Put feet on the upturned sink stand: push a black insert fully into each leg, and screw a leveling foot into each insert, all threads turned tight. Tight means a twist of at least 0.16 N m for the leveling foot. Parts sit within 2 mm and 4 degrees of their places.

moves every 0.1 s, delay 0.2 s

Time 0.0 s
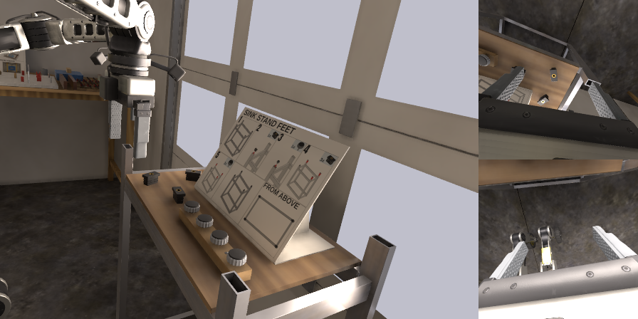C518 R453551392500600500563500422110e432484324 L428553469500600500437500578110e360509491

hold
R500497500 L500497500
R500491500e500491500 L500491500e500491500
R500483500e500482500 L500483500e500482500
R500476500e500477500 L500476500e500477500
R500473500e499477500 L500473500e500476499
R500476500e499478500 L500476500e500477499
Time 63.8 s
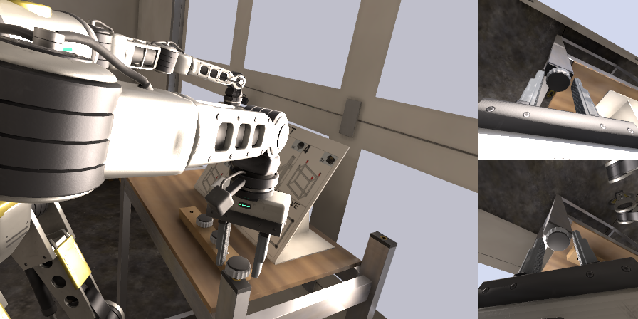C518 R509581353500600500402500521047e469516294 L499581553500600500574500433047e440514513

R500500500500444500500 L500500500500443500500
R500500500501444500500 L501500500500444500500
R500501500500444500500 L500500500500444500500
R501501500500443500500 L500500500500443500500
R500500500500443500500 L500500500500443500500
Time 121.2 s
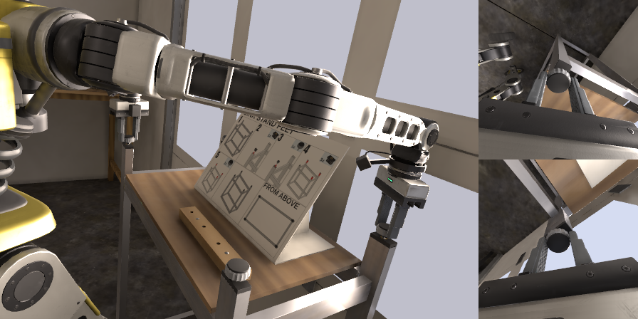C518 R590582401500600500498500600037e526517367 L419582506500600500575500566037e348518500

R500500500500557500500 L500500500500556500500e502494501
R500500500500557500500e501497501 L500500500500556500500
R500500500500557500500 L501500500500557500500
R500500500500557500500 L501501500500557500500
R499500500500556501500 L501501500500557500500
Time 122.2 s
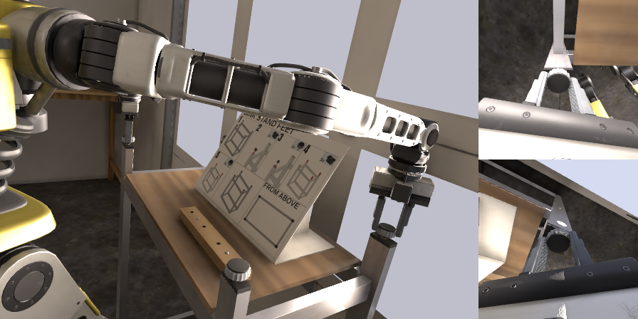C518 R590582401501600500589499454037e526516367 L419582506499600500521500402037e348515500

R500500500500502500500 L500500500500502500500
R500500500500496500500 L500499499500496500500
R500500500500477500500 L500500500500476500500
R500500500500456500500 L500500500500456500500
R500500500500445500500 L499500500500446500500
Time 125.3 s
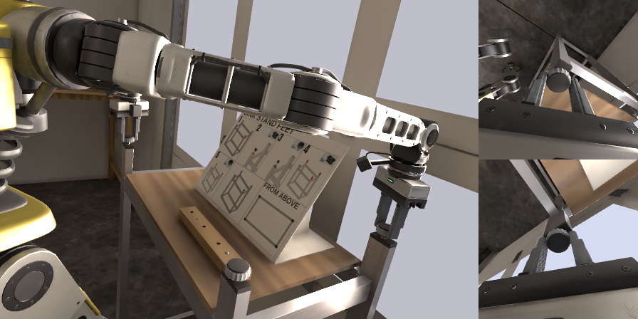C518 R590582401500600500496500600038e526516367 L419582506500600500575500566037e348518500

R500500500500556500500 L500500500500556500500
R500500500500557500500 L500500500500557500500
R500500500500557500500 L500501501500557500500
R500500500500556500500 L500500501500557500500
R499500500500556500500 L501500500500556499500
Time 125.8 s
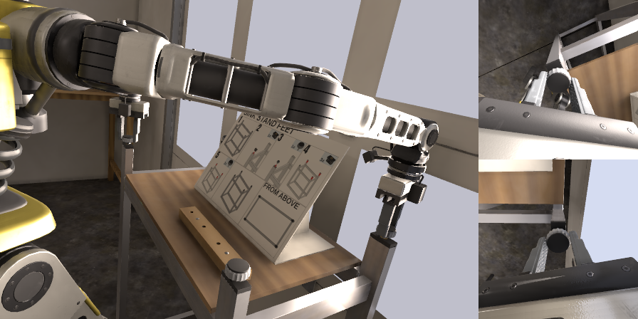C518 R590582401500600500579500562038e526516367 L419582505500600500598500479037e348516500

R499500500500557501500 L501500500500556499500
R499500500500557501500 L501500500500557499500
R499500500500557501500 L501500500500557499500
R499500500500553501510 L501500500500553499510
R499500501500533501509 L502500500500533499509
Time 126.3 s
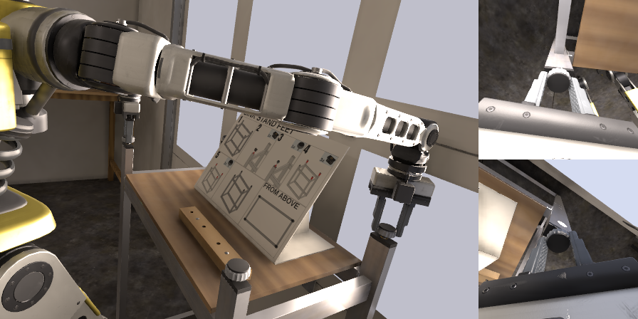C518 R590582401501600500593499463038e526516367 L419582506499600499531500405037e348516500

R500500501500512500500 L502500499500512499500
R500500500
hold
L500501500500500500500
R500500500500496500500 L499501500500496500500
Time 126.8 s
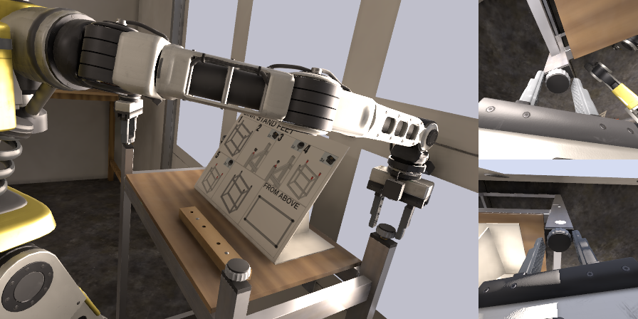C518 R590582401500600500571500430047e526517368 L419582506500600500492500400046e348516500

R500500500500477500500 L499500500500477500500
R500500500500456500500 L500500500500456500500e499498500
R500500500500446500500 L500500500500446500500
R500500500500444500500 L500500500500444500500
R500500500500444501500 L500500500500444500500
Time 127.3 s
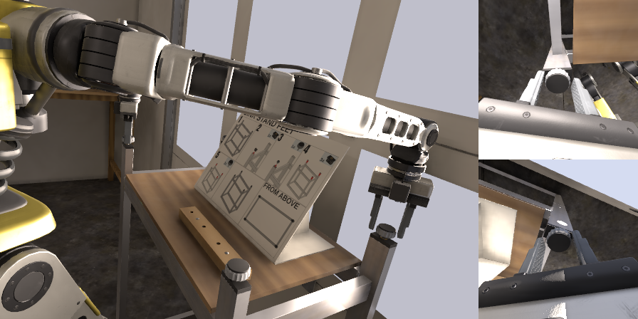C518 R590582401500600500594500466047e526517367 L419583506500600500534500406046e348516500

R500500500500444501500 L500500500500444500500
R500501500500444500500 L500500501500444500500
R500500500500444500500 L500500500500444500500e500500500
R500500500500444500500 L500500500500444500500
R500500501500444500500 L500500500500444500500
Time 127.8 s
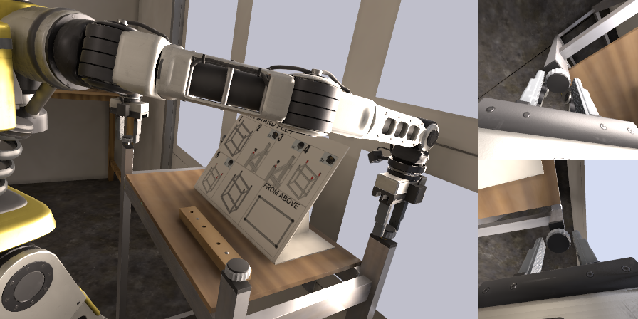C518 R590582401500600500577500564047e526517368 L419583506500600500598500481046e348517500

R500500500500444500500e500496499 L500500500500444500500
R500500500500444500500 L500500500500444500500
R500500500501444500500 L500500500500444500500e501500500
R500500500500448500500 L500500500500448500500
R500500500500467500500 L500500500500467500500
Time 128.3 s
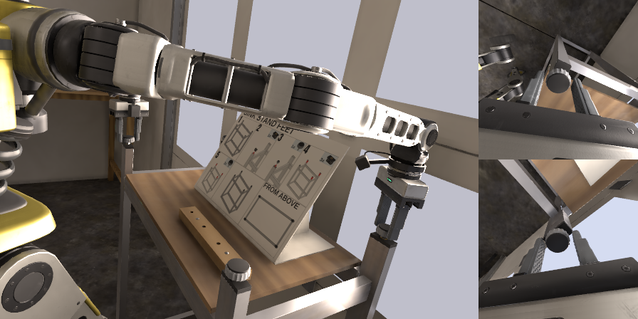C518 R590582401500600500484500599047e526516368 L419583506500600500566500575046e348518500

R500500500 L500500500
hold
R500500500500500500484 L500500500500500500484
L500500500
hold
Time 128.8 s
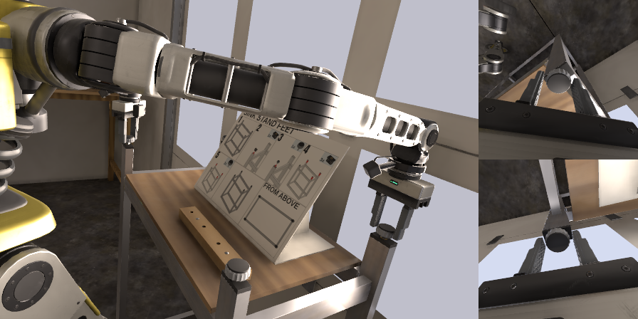C518 R590582401500600500448500585047e526516367 L419582506500600500532500595046e348518500

hold
R500501500500504500500 L500500500500504500500
R500501500500523500490 L500500500500523500500
R500501500500544500500 L500500500500544500490
R500501500500554500500 L500500500500554501500
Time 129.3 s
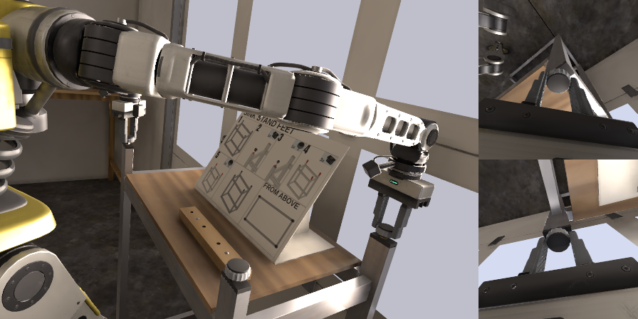C518 R590582401500600500453500588038e526516367 L419582506500600500537500593037e348518500

R500501500500556500500 L500500500500556500500
R500501500500556500500 L500500500500556500500
R500501500500556500500 L500500500500556500500e502494501
R499501500500556501500e500500501 L501500500500556500500
R499501500500556501500 L501500500500556500500
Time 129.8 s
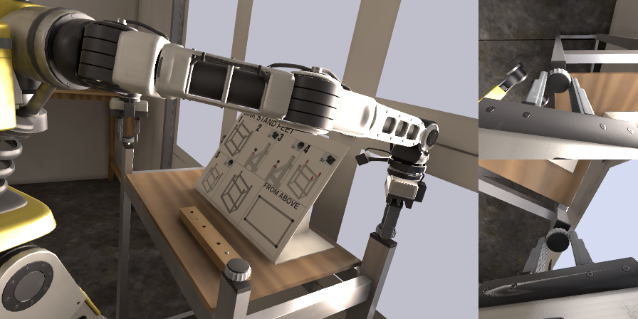C518 R590582401501600500557500582038e526517367 L419583506500600500600500509037e348517500

R499501501500556501500 L501500500500556500500
R499500501500556500500 L501501500500556499500
R499500501500556501500 L501500500500556499500
R499500501500556501500 L501500500500556499500
R499500501500556501500 L501500500500557499500
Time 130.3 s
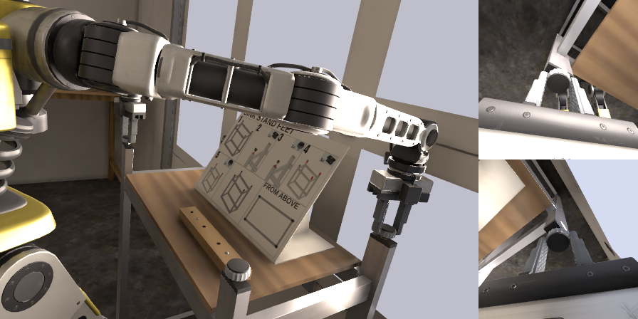C518 R590582401501600500600499504038e526516367 L419583506499600500567500426037e348515500

R499501501501552500510 L501500500500553499510
R499500501501533500500 L501500499500533499500
R500500500501513501500 L500500500500512500500
hold
R500500500500496500500 L500500500500496500500
